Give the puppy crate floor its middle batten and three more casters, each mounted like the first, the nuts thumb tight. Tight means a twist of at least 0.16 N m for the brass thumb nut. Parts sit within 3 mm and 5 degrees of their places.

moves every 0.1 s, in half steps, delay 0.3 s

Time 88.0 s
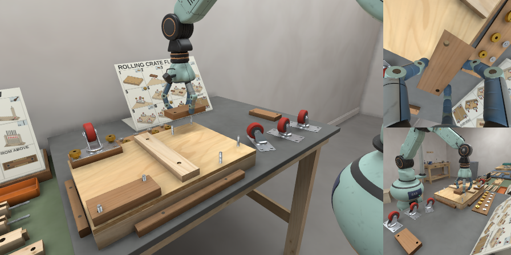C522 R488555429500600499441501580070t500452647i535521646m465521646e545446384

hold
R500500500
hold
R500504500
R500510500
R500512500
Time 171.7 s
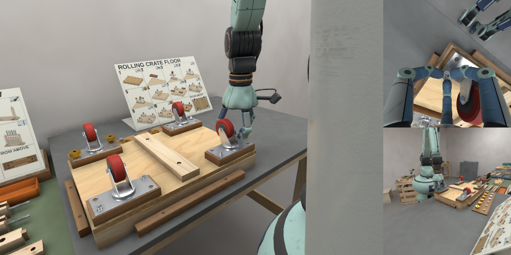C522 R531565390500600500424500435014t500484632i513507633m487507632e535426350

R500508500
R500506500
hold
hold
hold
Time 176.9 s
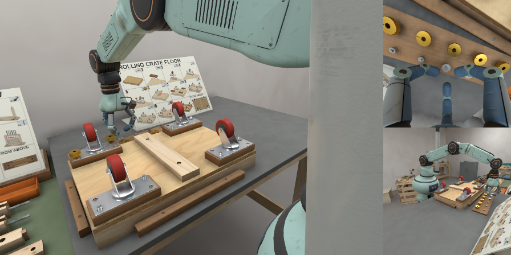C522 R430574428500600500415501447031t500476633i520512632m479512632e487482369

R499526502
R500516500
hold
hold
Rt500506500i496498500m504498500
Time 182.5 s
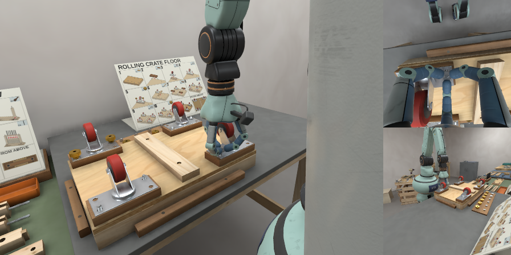C522 R516565368500600500400500502014t500485632i513506632m486507632e529421339

R498508499
R500508500
R500508500
hold
hold
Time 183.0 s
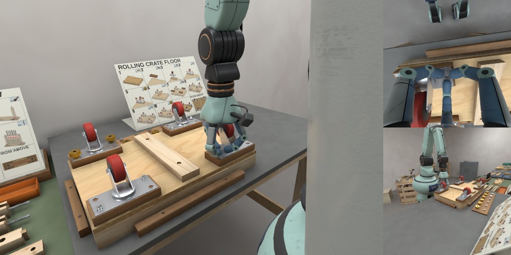C522 R515566368500600500400500502014t500485633i513506632m486507632e528422341

hold
R501504498
R500506500
R500504500
hold
hold
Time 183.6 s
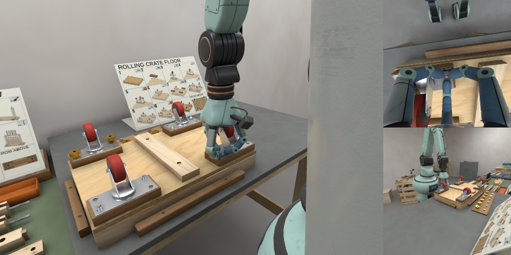C522 R515567368500600500400500502014t500485633i513506632m486507632e528423342

hold
Ri499500500m501499499
Rt500500499i499500500m501500500
Rt500498500i502501500m498501500
Rt500495500i504502500m496502500
Rt500491500i508505500m493504500
Rt500493500
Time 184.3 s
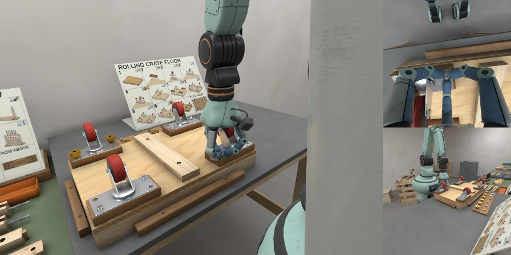C522 R515568368500600500400500502014t500485632i513506632m486507632e528423342

Rt500496500i504503500
Rm499501500
hold
hold
R500490500
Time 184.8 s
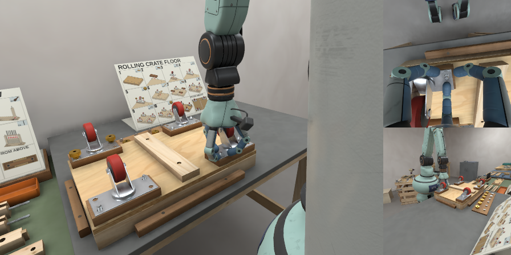C522 R515567368500600500400500502031t500476633i520511632m480511632e528423342

R500474500
R491454504
R474440513
R449442527
R421452541
R402466551499498502500
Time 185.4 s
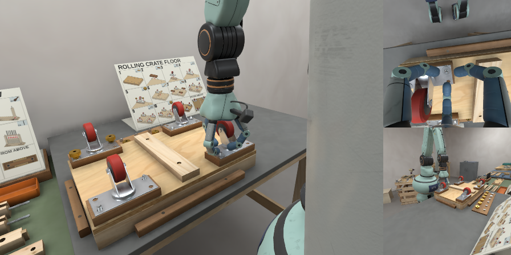C522 R514560368500600500400500502031t500476633i520511632m480511632e532419334

R394480556
R393492555
R393500554499498502500
R393508554
R393512555502498501500
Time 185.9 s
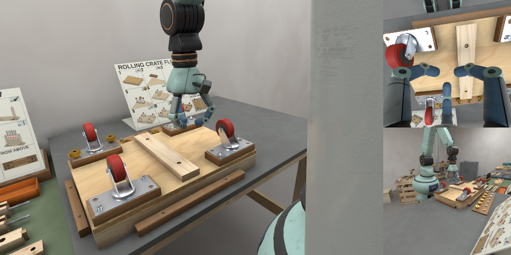C522 R490550381500600500400500501031t500476633i520511632m480511632e523423338

R392516557
R393520555501498503500
R395526555
R397530556
R398534554502498501500
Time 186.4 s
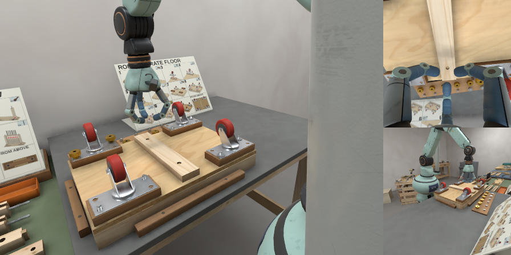C522 R460552396501600499400501500031t500476633i520511632m480511632e506437350

R399540552
R403548550501498503500
R413556546
R435556535
R462552520
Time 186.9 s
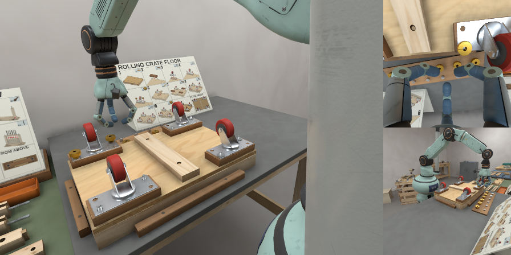C522 R435560410501600499400501498031t500476633i520511632m480511632e491458359

R483538511
R495516504
hold
hold
R498518504502498501500
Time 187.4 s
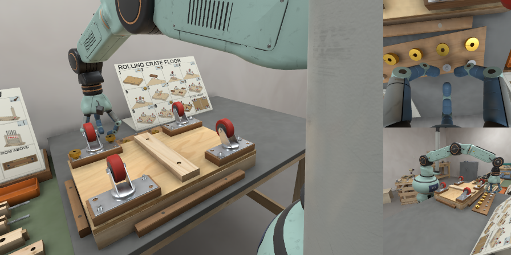C522 R419573418500600499400500498031t500476633i520511632m480511632e482484364

R497536505
R499538502
R500530500
R500518500502500501500
hold
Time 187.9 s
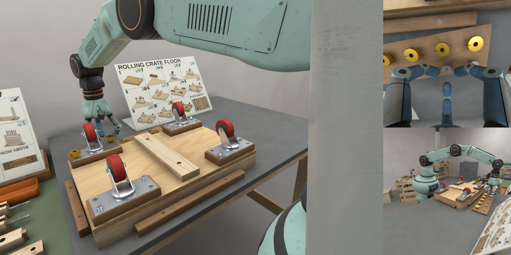C522 R419578418500600500400500497031t500476633i520511632m480511632e481488365

hold
hold
Rt500506500i496498500m504498500
hold
Ri496498500m504498500
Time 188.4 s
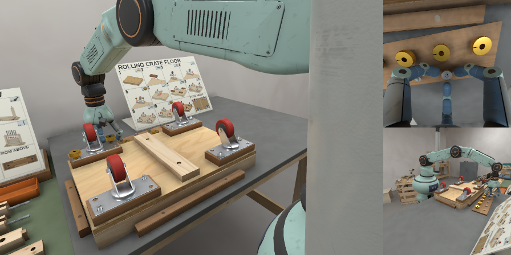C522 R419582418499600501400499497031t500476633i520511632m480511632e481489365

Rt500504500i496498500m504498500
Rt500503500i496498500m504498500
Rt500503500i496498500m504498500
Rt500504500i496498500m504498500
Rt500499500i501500500m504497500
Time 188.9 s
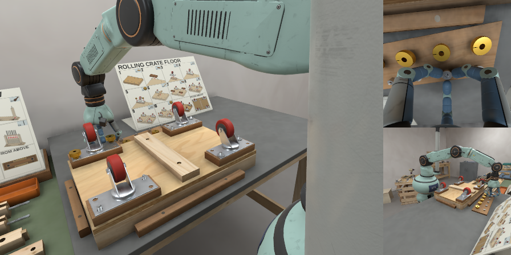C522 R419582418499600501400499497017t500484633i515508632m485509633e481489365

Rt500501499i498498498m502499498
Rt500502498i496498497m504498497
Rt500502498i496499498m502499498
Ri497499499
R500500500
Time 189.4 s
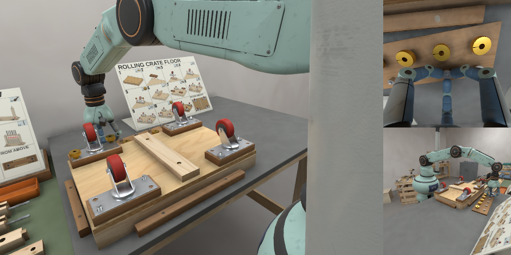C522 R419581418499600501400499497014t500484633i514507632m487507633e481488365

R500492500
R500484500i497498498
R500480500
R500474500
R499456497
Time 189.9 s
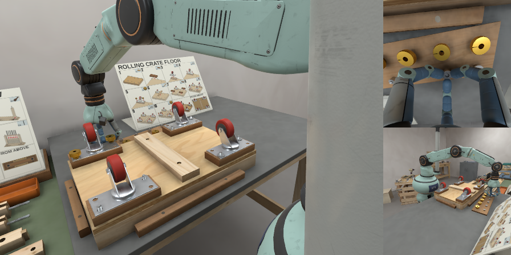C522 R419580418499600501400499497014t500485632i513508633m487507633e481487365

R504436493500498500500
R511416483500494500500
R521400470499492497500
R535402453499488497500
R545412438498482499500t500501500m503499498
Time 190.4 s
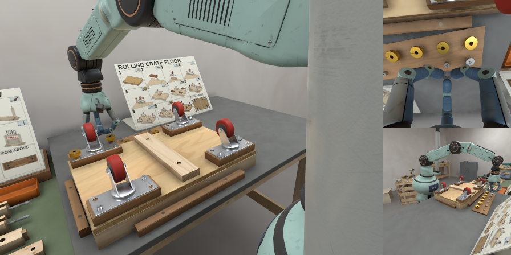C522 R420565416499600501400499495014t500484632i513508633m487507633e483475362

R554428425498480499500i496497497
R562444415499478497500
R565460410499476497500t500502499
R568474407499474497500
R570488404498474499500
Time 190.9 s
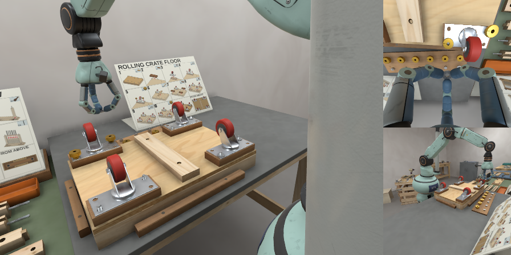C522 R433543399499600501402500479014t500484633i513507632m488507632e496445350

R570498404496474498500
R570508404497474496500
R569516406499474497500
R567526406498474499500
R567536411498474499500
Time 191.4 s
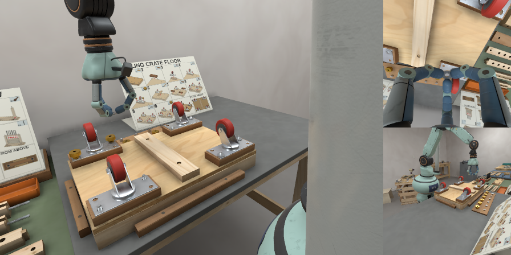C522 R452541372500600501410500456014t500484633i513507632m488507632e511426335

R560546419499478497500
R552554430499482497500
R534552455498488499500
R516542479498494499500
R507524492
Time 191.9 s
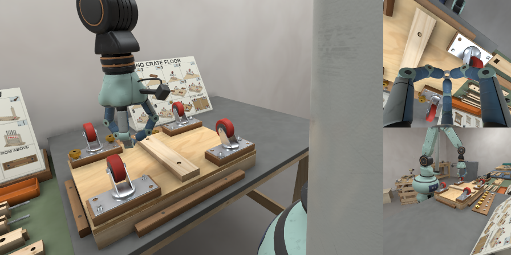C522 R468550351501600501421501438014t500484633i513507632m488507632e518421327

R502508496
hold
hold
R499514502499500502500
R498530504
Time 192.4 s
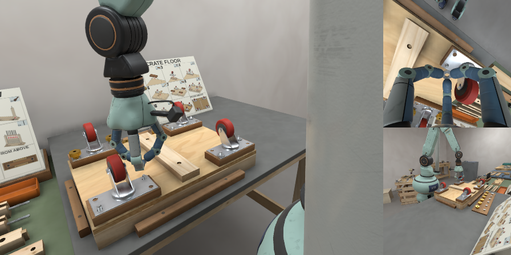C522 R471558346501600501424501435014t500484633i513507632m488507632e515422328

R499532502
R500526500
R500516500499500502500
Rm502498498
hold
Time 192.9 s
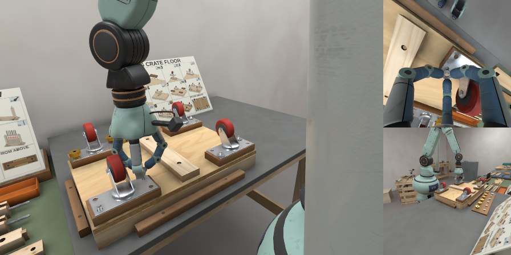C522 R471564346500600500424500435014t500484633i513507632m488507632e510425331

hold
R501504498
R501508498501500498500
R500510500
R500508500
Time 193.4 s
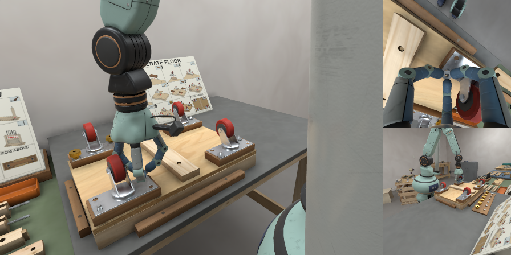C522 R471565346500600500424499435014t500484633i513507632m487507632e509426331

R500504500
hold
hold
R500504500
R500508500
hold
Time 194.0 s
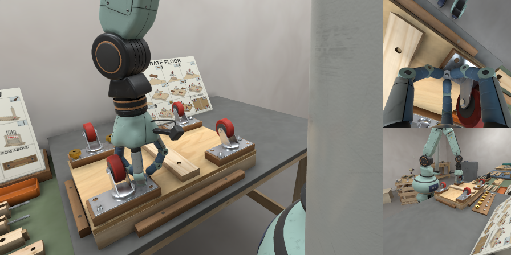C522 R471566346500600500424500435014t500484633i513507632m487507632e508427332

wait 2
Rt500501499i498499498m501499499
Rt500499500i500499500m501500500
Rt500498500i502501500m498501500
Rt500496500i504502500m496502500
Rt500493500i507504500m493504500
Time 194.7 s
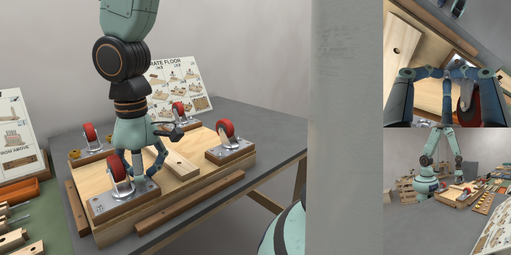C522 R471567346500600500424500435014t500484633i513507632m487507632e507427332

Rm494504500
Ri504503500
Rt500499500
hold
hold
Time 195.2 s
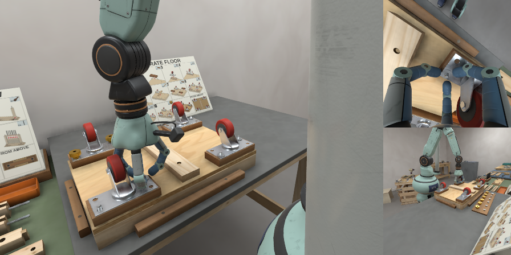C522 R471567346500600500424500435028t500477633i520510632m481511632e507427332

R500490500
R500472500
R495452504
R490432510
R475420525
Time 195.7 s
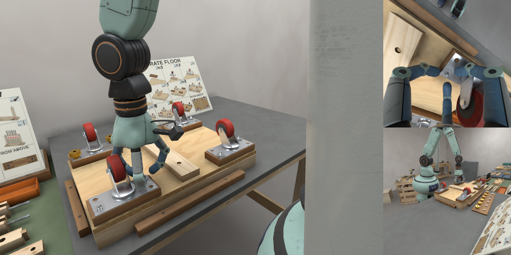C522 R471565346500600500424500435031t500476633i521512632m480512632e509426331

R454414543500504500500
R438424560
R425438571500504500500
R417454578500506500500
R414468583500508500500
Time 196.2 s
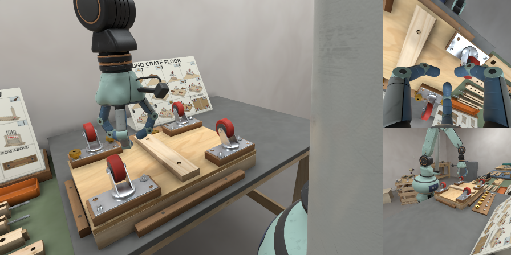C522 R464546353500600500423500436031t500476633i521512632m480512632e518421327

R413484585500506500500
R413498585502506501500
R411510584502506501500
R414522583502506501500
R417538582502506501500
